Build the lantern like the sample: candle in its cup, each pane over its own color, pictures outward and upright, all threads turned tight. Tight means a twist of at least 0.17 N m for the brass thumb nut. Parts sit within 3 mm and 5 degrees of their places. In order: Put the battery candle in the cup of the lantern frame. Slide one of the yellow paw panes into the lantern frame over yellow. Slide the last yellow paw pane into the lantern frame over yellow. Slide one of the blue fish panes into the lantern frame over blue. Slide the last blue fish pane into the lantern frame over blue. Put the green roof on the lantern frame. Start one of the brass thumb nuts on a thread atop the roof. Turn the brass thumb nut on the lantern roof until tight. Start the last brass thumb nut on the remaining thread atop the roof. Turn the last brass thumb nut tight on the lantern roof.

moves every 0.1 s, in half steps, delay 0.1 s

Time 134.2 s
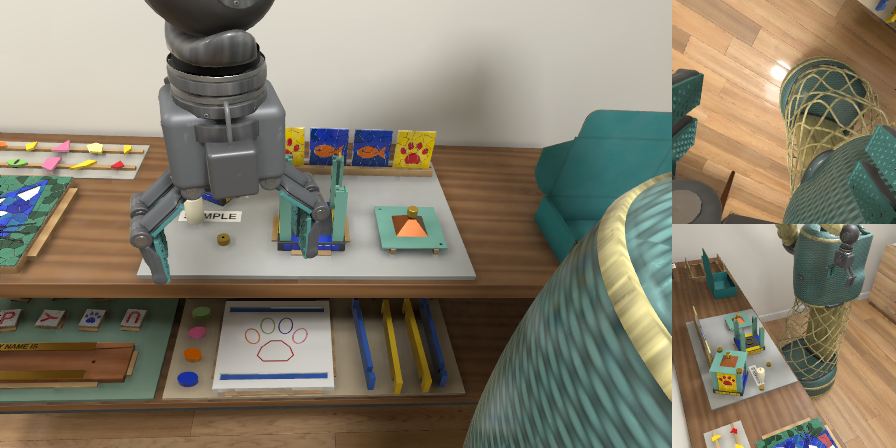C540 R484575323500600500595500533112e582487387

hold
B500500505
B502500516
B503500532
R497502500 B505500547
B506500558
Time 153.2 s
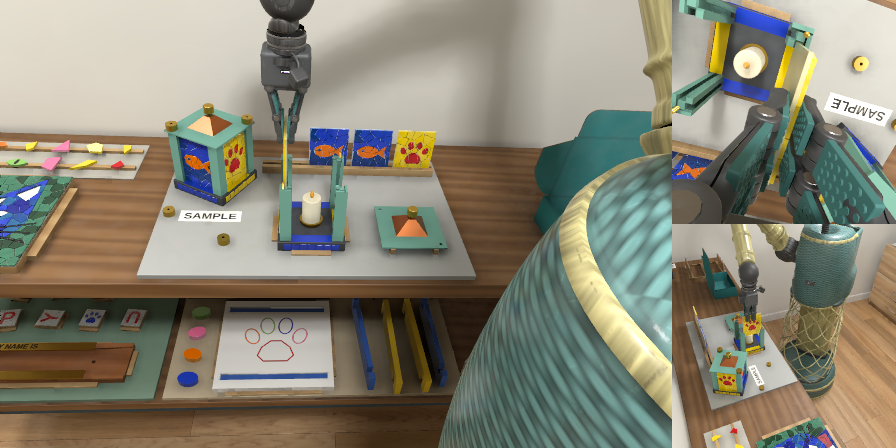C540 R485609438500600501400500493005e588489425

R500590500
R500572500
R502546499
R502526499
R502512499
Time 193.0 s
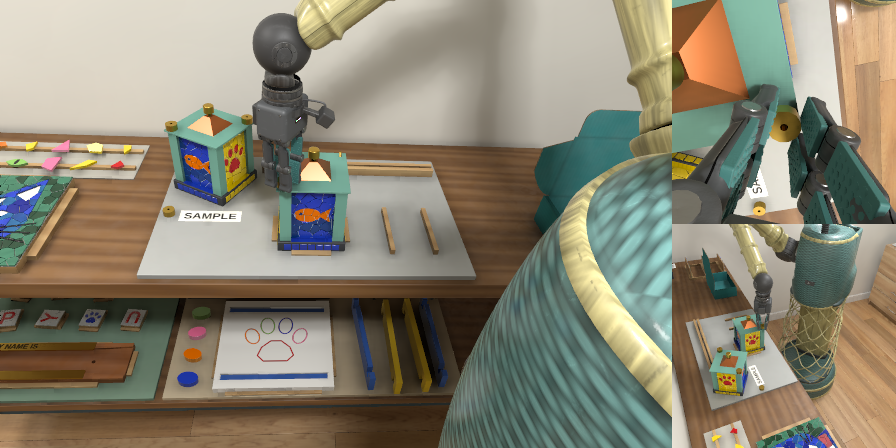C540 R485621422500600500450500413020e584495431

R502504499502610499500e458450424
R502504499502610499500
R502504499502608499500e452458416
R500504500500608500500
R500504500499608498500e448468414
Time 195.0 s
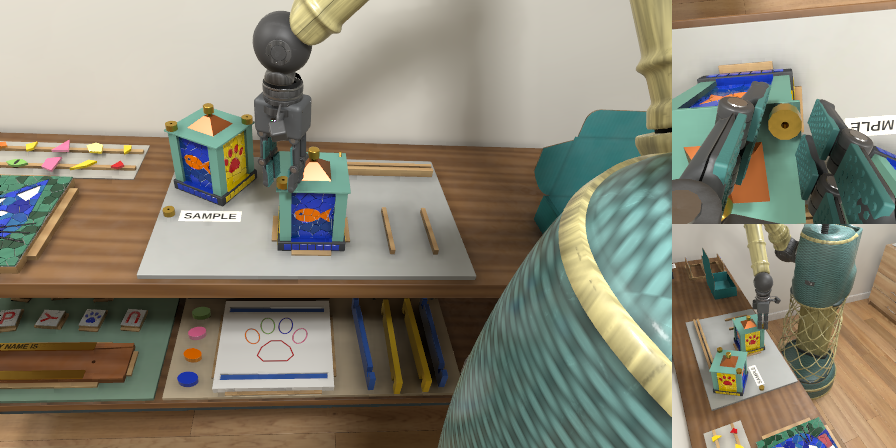C540 R485621422500600501402500520033e576483414

R501500502500396500500e536546571
R500502500500394500500
R499500498499394498500e528550561
R499500498499394498500
R500500500500394500500
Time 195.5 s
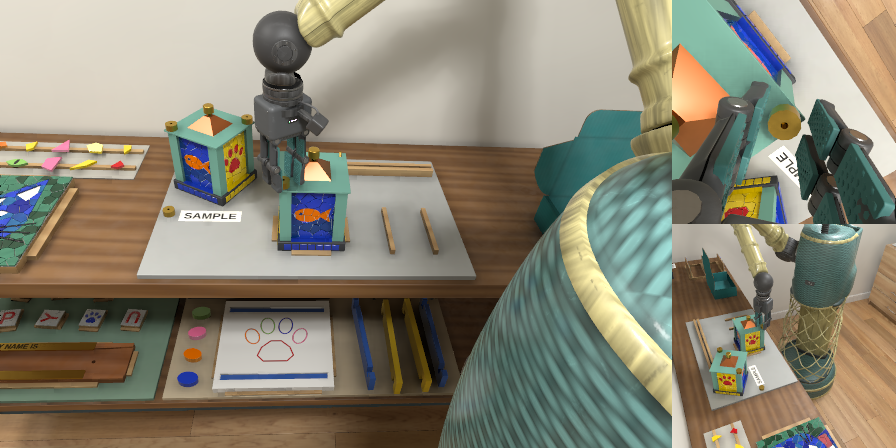C540 R485620422500600501429501430033e585496433

R502500499498394501500
R502500499498394501500e520548543
R500500500500394500500
R499500498500394500500
R499502498500394500500
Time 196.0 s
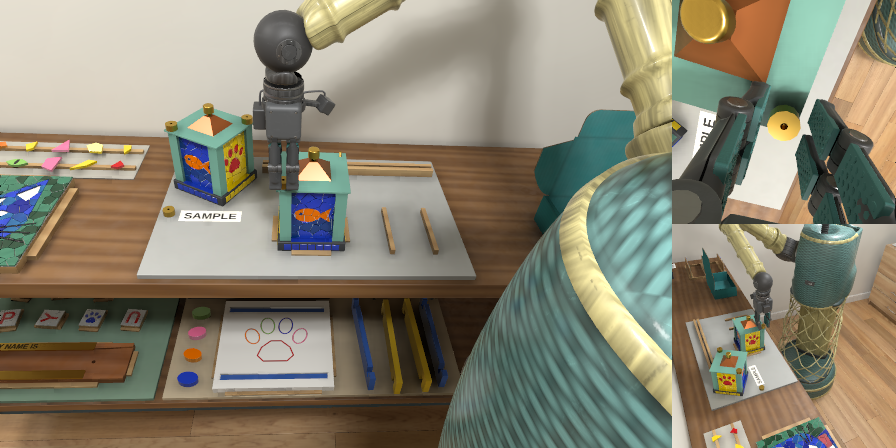C540 R485620422500600501529501404033e592512447

R500502500500394500500
R500500500500394500500
R499500498500394500500
R499500498500394500500
R500500500500394500500
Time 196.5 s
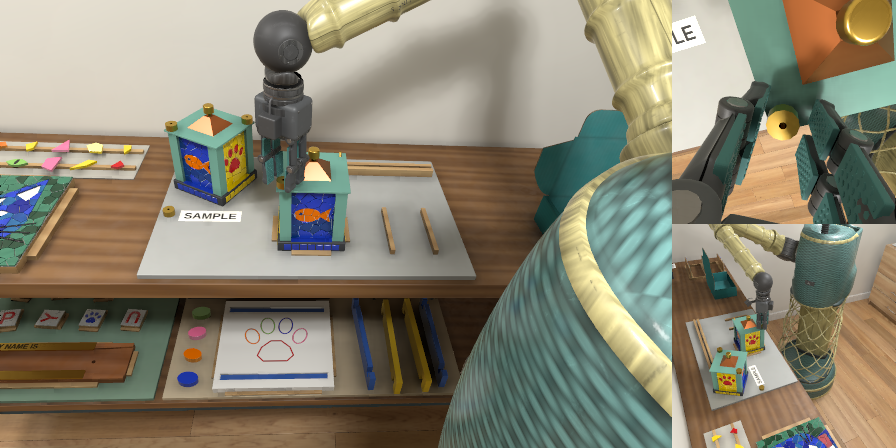C540 R485620422500600501596500472033e595524455

R500500500500394500500
R502500499502394499500
R500500497502394499500
R499500498500394500500
R500500500499410498500e499514506
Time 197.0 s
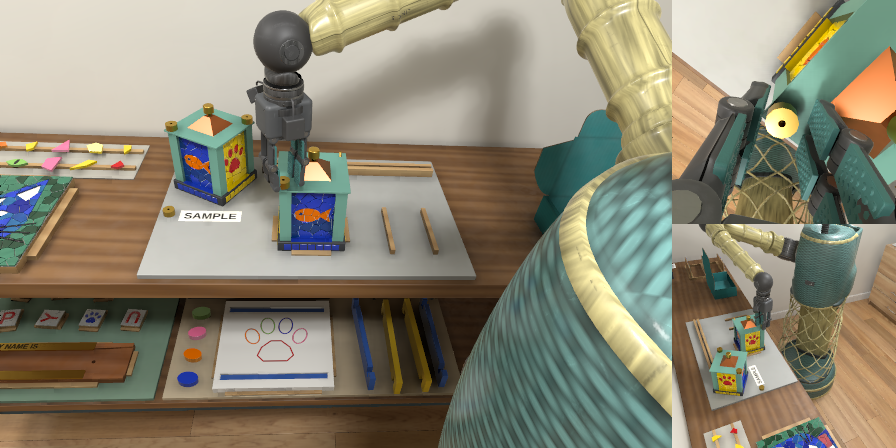C540 R485621422500600501582499557033e596531459

R500504500499436498500e497500500
R499502498500468500467
R499502498500496500500
R500500500500518500500
R501500502500532500500
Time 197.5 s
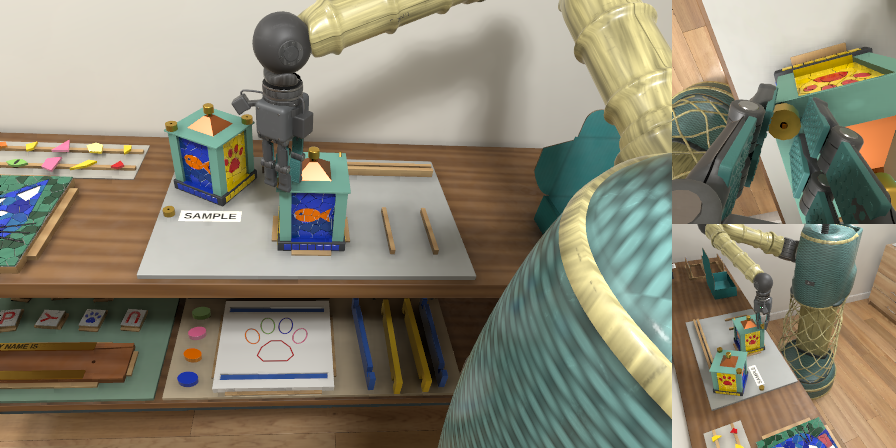C540 R485621422500600500547499588021e596533459

R502500499500538500500
R502500499502538499500
R502500499502554499500
R502500499500582500500
R502500499500602500500
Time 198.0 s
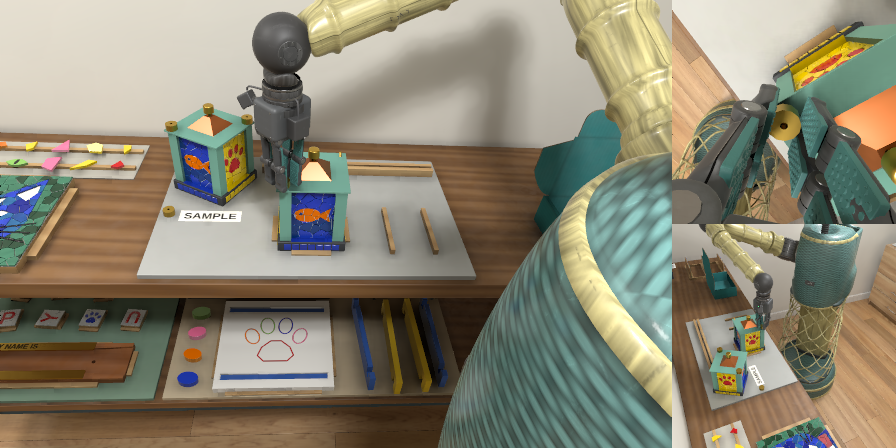C540 R485621422500600501580499560020e595528457

R502500499500608500500
R502500499500608500500
R502500499500608500500
R502500499500608500500
R502500499499610498500e486452468
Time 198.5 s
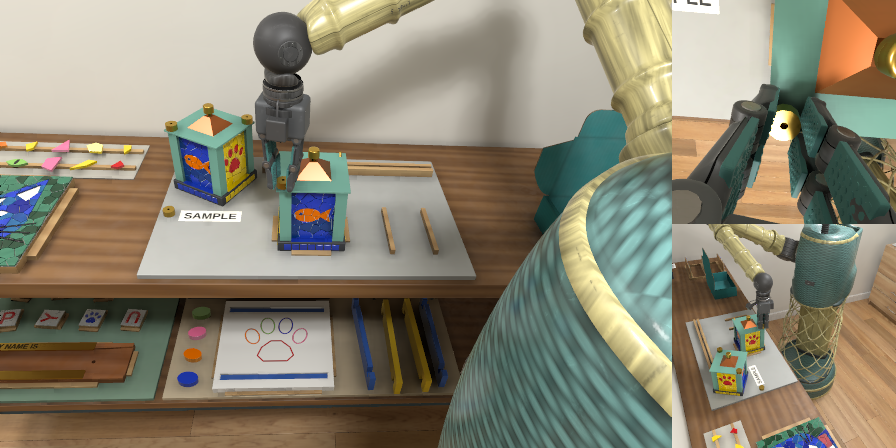C540 R485621422500600501597500476020e594521453

R502500499499614498500
R502500499502614499500
R502500499502614499500
R502500499502614499500
R502500499500614500500
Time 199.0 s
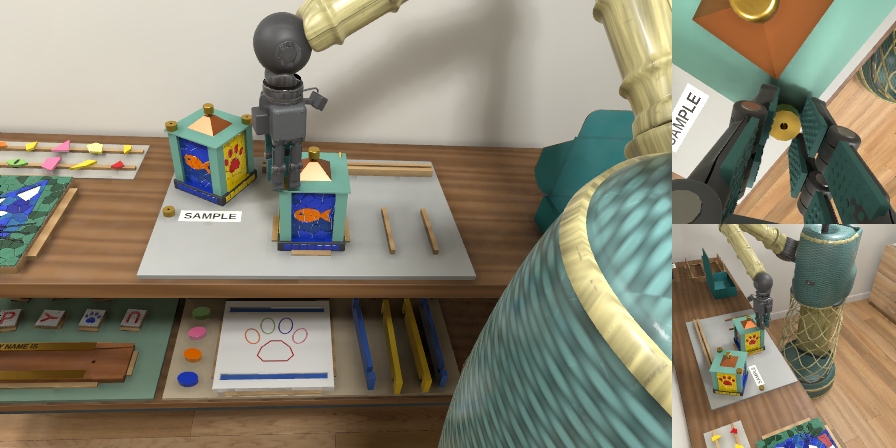C540 R485621422500600501530501404020e590508444

R502500499500614500500e475446446
R502500499499614498500
R502500499500612497500
R502500499502612499500e463444428
R502500499502612499500
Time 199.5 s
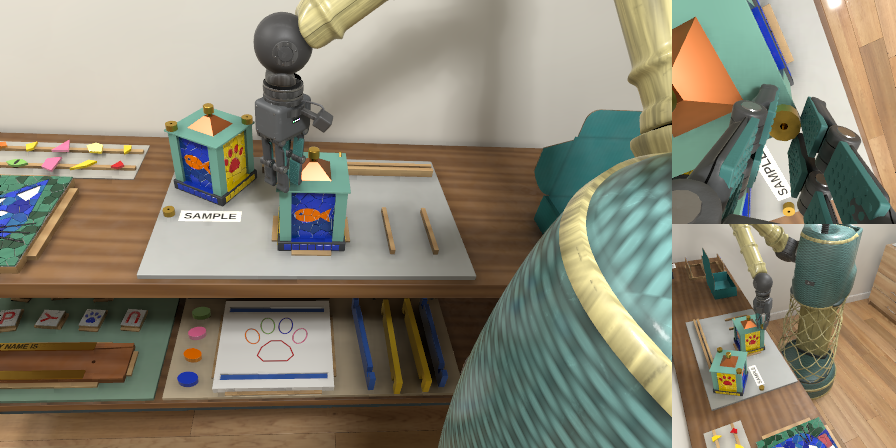C540 R485621422500600500425500434020e582492427

R502500499502612499500
R500500500500612497500e454452415
R500500500500614497500
R500500500502614499500
R500500500502610499500
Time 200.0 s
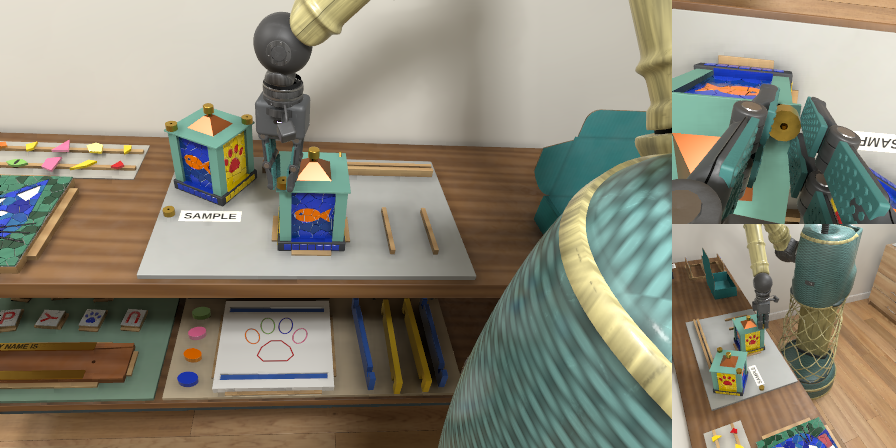C540 R485621422500600500403500522020e573482410

R500500500502606499500
R500500500502596499500
R500500500502560499500e476490461
R500500500502522499500
hold
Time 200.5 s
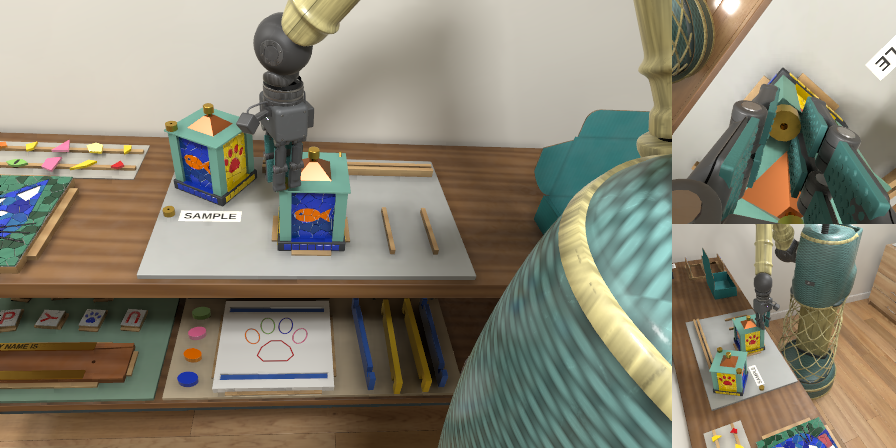C540 R485621422500600501454499589020e563476393

hold
R500500500500490500512e509504516
R500500500500482500500e518508531
R500498500500474500500e528512547
R502496499500462500500e538518564
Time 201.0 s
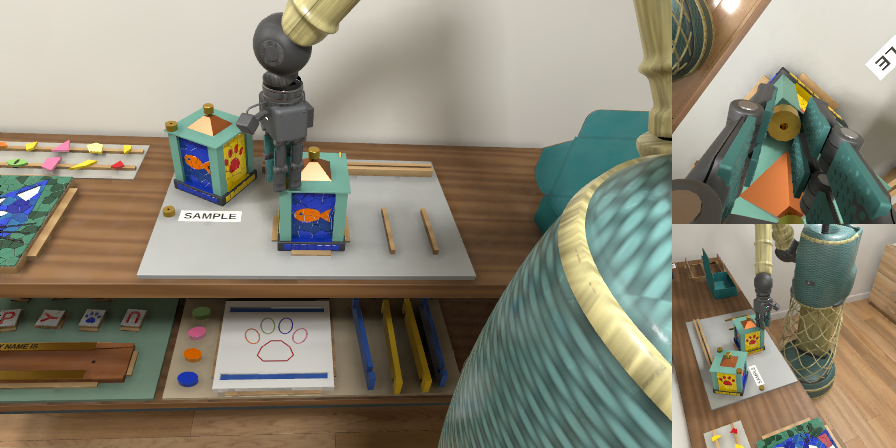C540 R485621422500600501448499585032e567477398

R499498498500442500500e544526579
R500500500500424500500
R500500500500410500500
R499500498500400500500
R500500497499392498500
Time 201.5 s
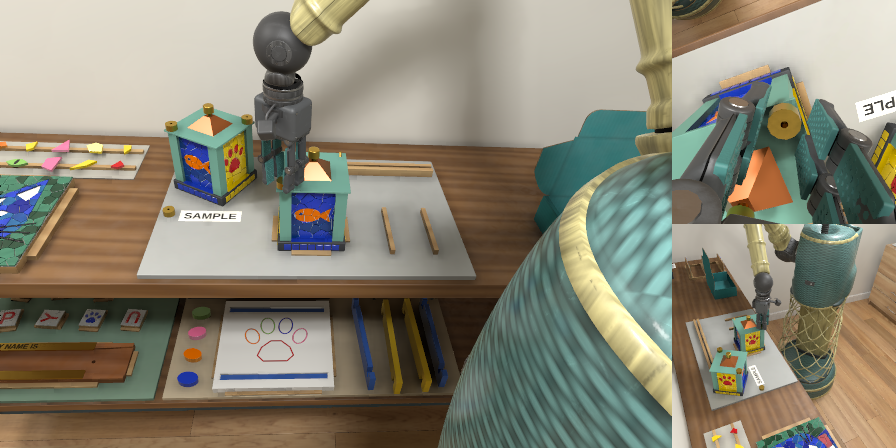C540 R485621422500600501410500544032e576484414

R500500500499388498500e537550572
R501500502500388500500
R500500500500390500500
R500500497500390500500
R500500500500388500500
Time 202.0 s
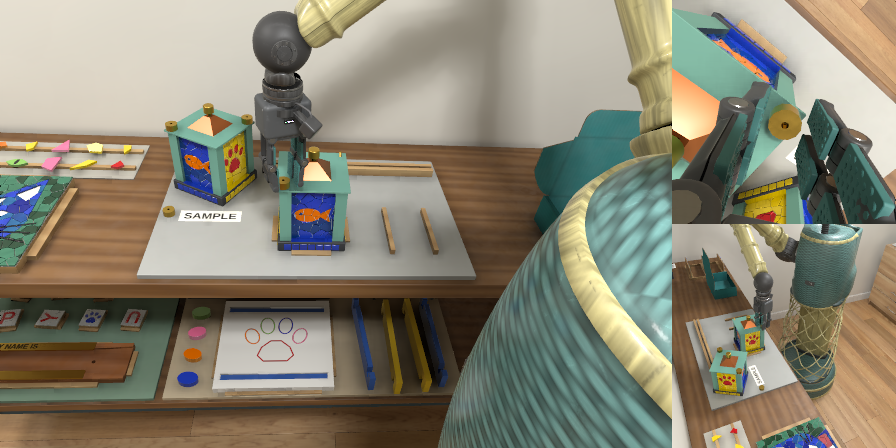C540 R485621422500600501416501446032e586497433

R500500500500388500500e522552549
R499500498499388498500
R500500497499388498500
R500500500498388501500
R500500500498388501500
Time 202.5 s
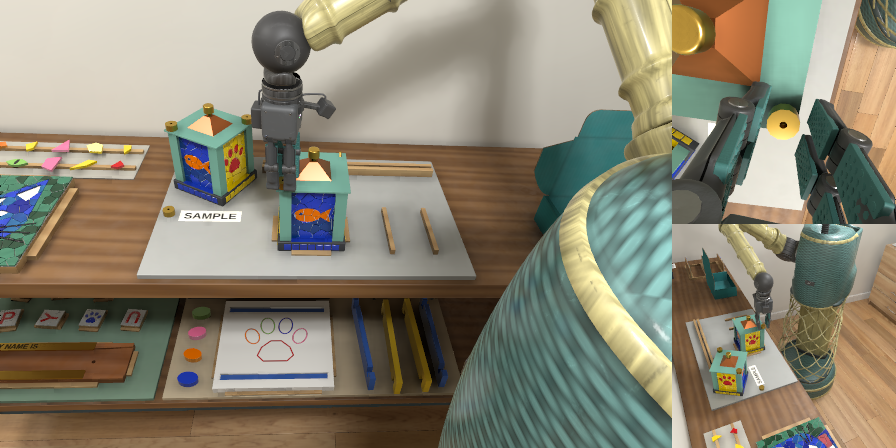C540 R485621422501600501504501400032e591511446

R500500500500392500500
R499502498500394500500e506534521
R499502498500392500500
R499500498500392500500
R502500499500394500500
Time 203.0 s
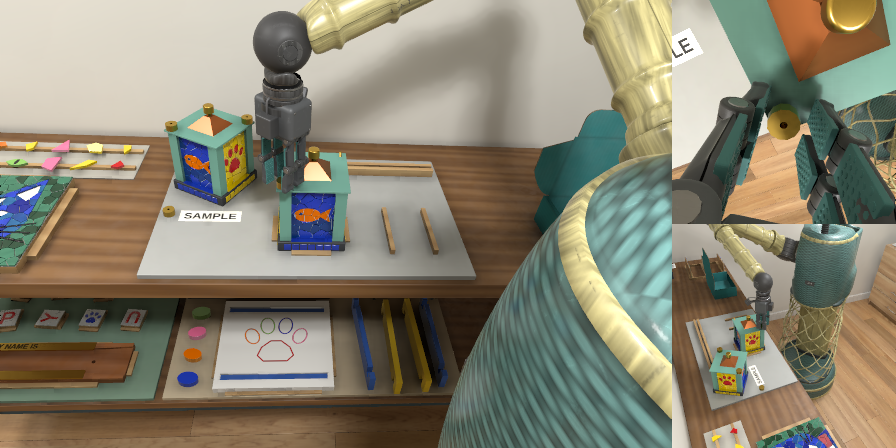C540 R485621422500600501587500451032e594522454

R500500500500394500500
R500500500502394499500
R500500500502394499500
R500500500500392500500
R500500500499396498500
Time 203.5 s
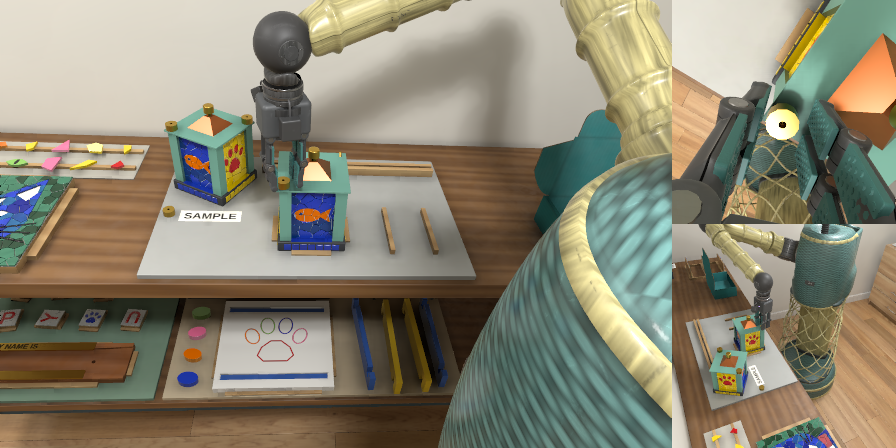C540 R485621422500600501589499546032e596532459

R499500498500420500500e498508504
R499504498500448500468
R500502497500480500500
R502502499500506500500
R500500500500524500500
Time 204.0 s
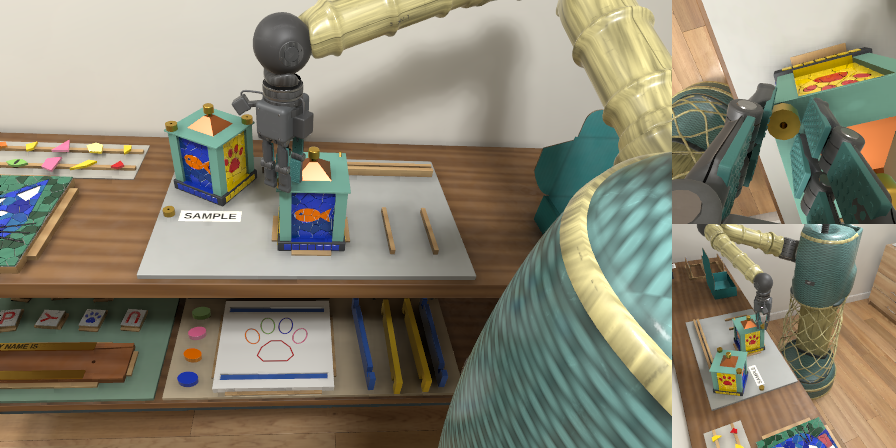C540 R485621422500600501546499589020e596535461

R500500500500534500500
R500500500500538500500
R500500500500542500500
R500500500500564500500
R500500500500590500500
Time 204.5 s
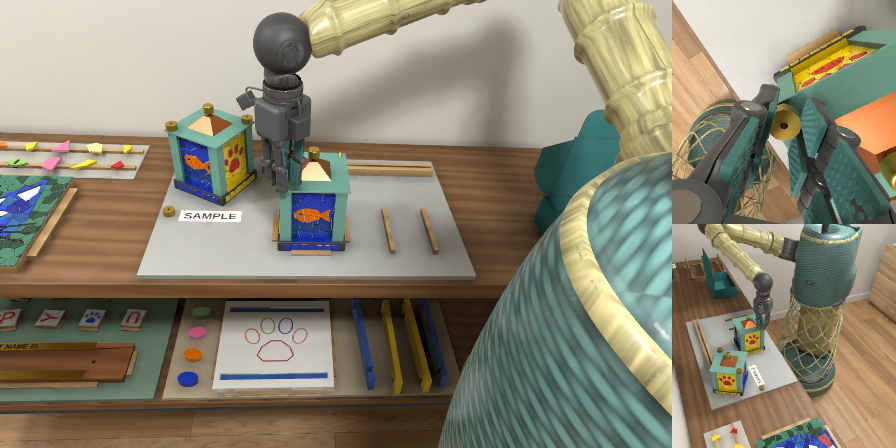C540 R485621422500600500570500572020e596533460

R500500500502604499500
R500500500502608499500
R500500500500608500500
R500500500500608500500e494458475
R500500500500606500500
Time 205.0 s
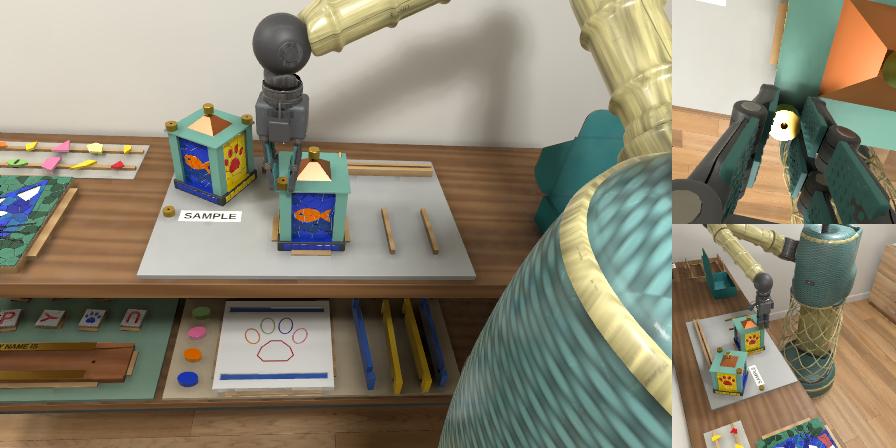C540 R485621422500600501599500488020e594524455

R500500500500606500500
R502500499500608500500
R502500499502610499500
R502500499502612499500
R502500499500614500500
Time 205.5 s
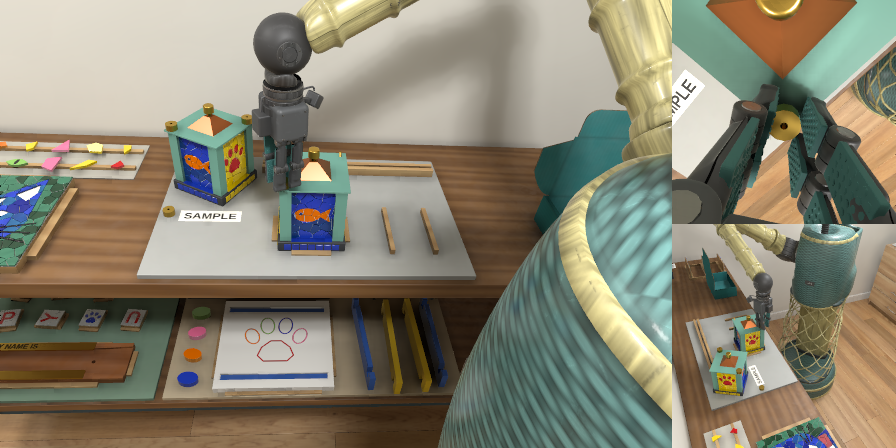C540 R485621422500600501543501410020e592513448

R502500499500612500500e481446454
R502500499500612500500
R502500499500612497500
R502500499500612497500
R502500499502612499500e466442435
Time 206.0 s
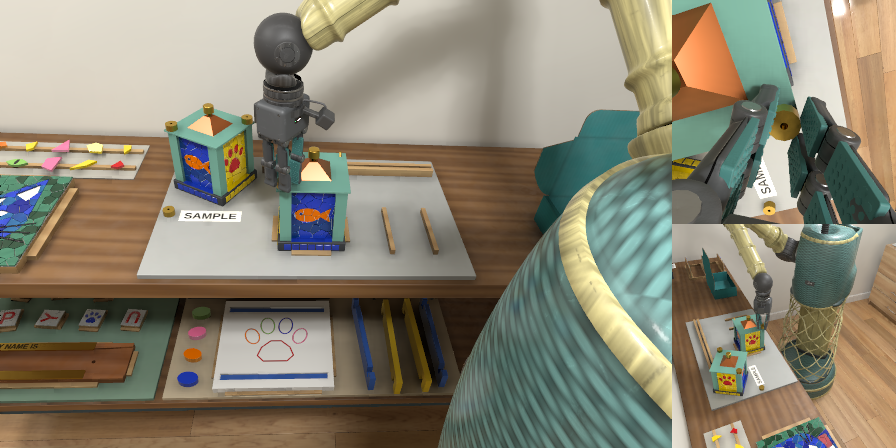C540 R485621422500600500443500418020e587500436

R502500499502612499500
R502500499502612499500
R502500499500614497500e458448417
R500500500500614497500
R500500500502612499500
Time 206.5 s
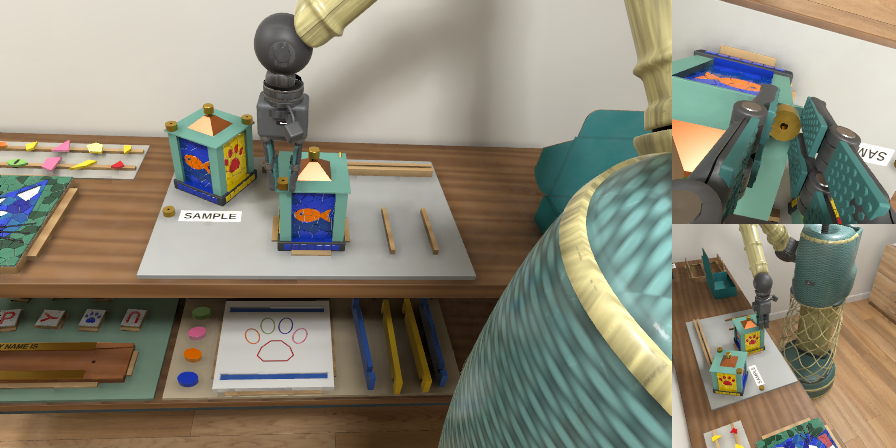C540 R485621422500600500400500508020e578486419

R500500500502612499500
R500500500502612499500
R500498500502586499500
R500498500502542499500
hold
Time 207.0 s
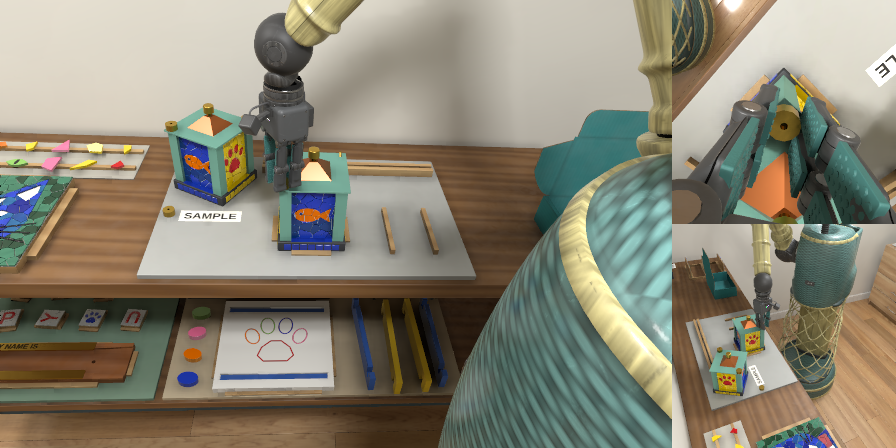C540 R485621422500600500454500589020e566477397

hold
R500500500502492499513
R500500500502482499500e511506522
R500498500500472500500e525512544
R500498500500462500500e538520564
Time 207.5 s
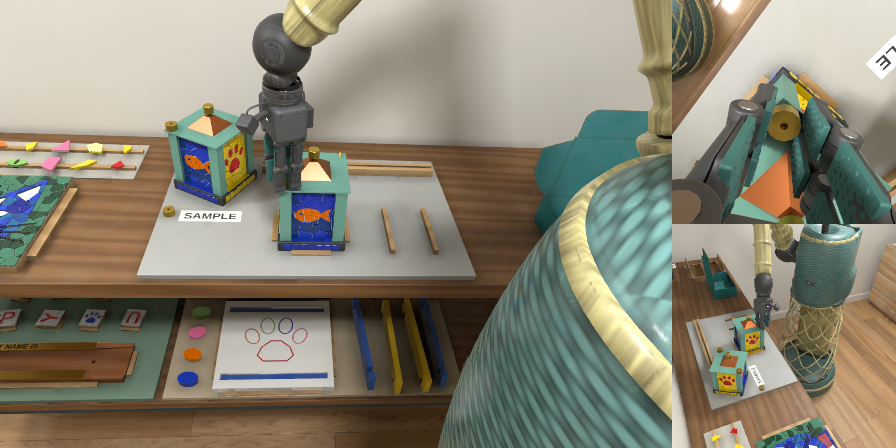C540 R485621422500600501450499587031e567478399

R502498499500442500500e546530578
R502498499500424500500
R500498500500412500500
R499500498499400498500
R500500500499392498500
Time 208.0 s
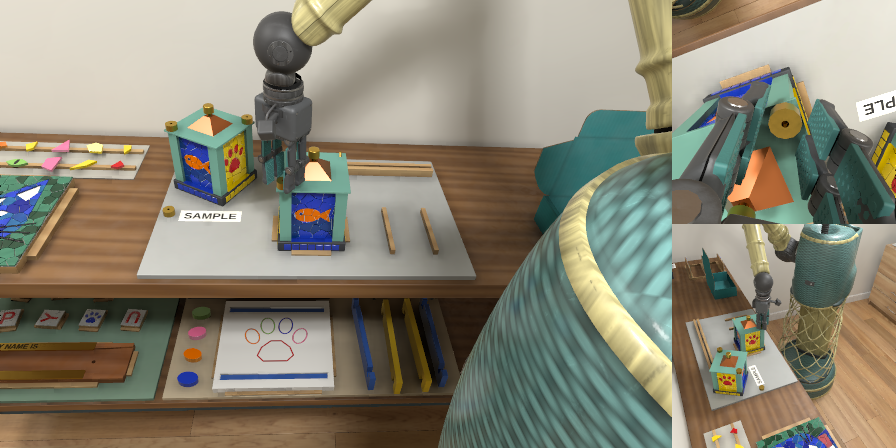C540 R485621422500600501407500536033e579488421

R500502500500388500500
R500500500498388501500e532552563
R499500498500388500500
R499500498500388500500
R500502500500388500500
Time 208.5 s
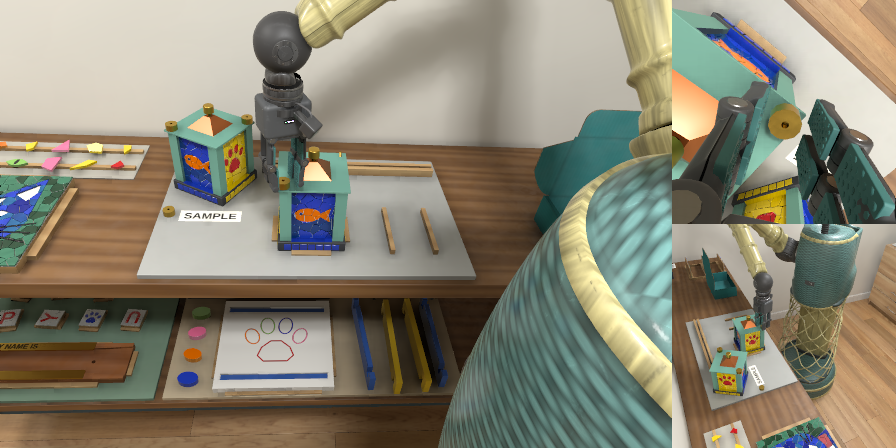C540 R485621422500600501416501446033e586499435

R501500502500388500500
R502500499499388498500
R500500497499388498500
R499500498498388501500
R499500498498390501500
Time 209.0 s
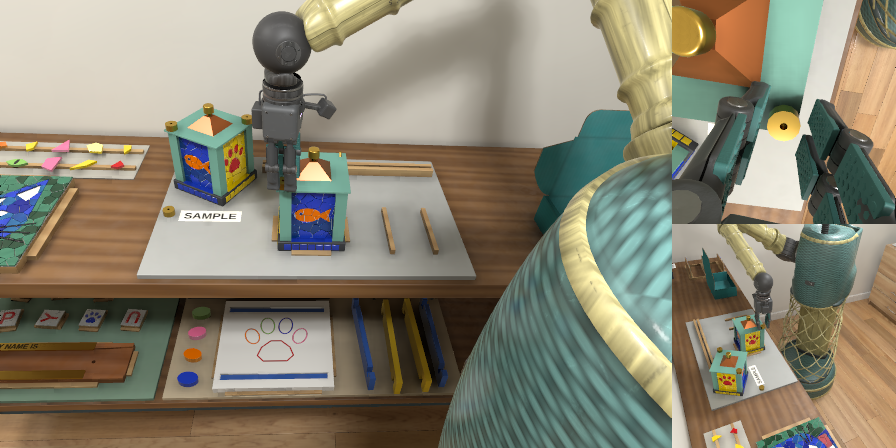C540 R485621422501600501505501400033e592513448

R500500500500392500500
R500500500500392500500
R499500498500394500500
R499500498500394500500
R500500500500394500500
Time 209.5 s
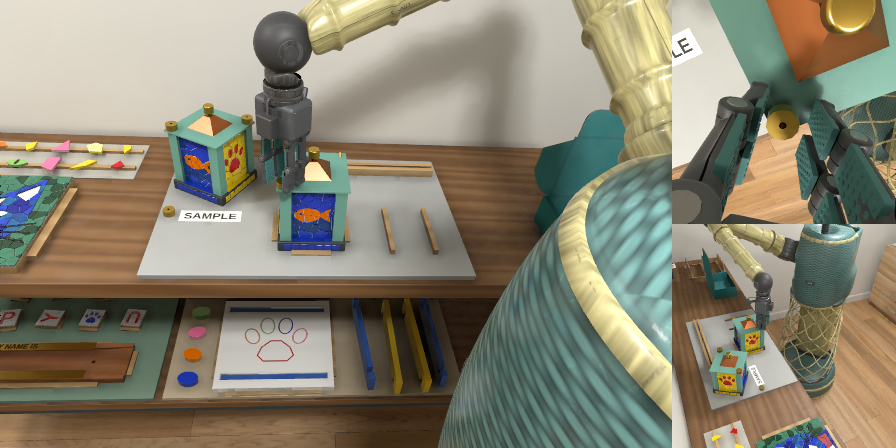C540 R485621422500600501587500451033e595525455

R500500500500394500500
R499500498500392500500
R499500498500392500500
R500502500502394499500
R500500500500396500500
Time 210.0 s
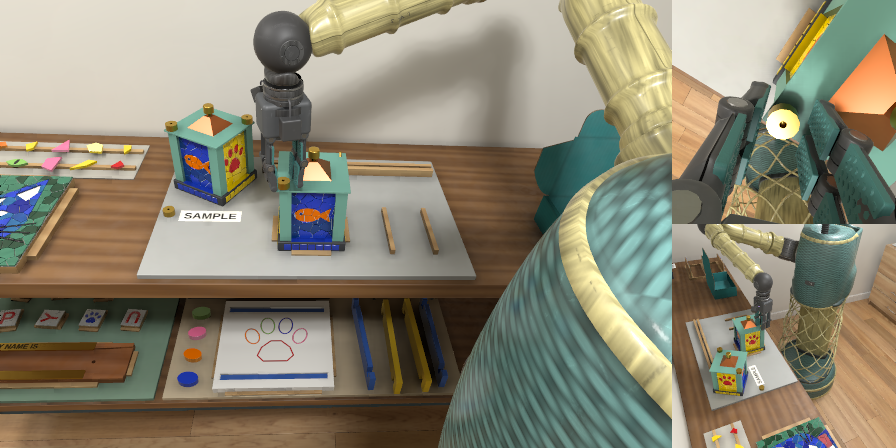C540 R485621422500600500589500546033e596534460

R500500497500418500500e498502501
R500502500500448500467
R499500498500482500500
R499500498500508500500
R501500502500524500500
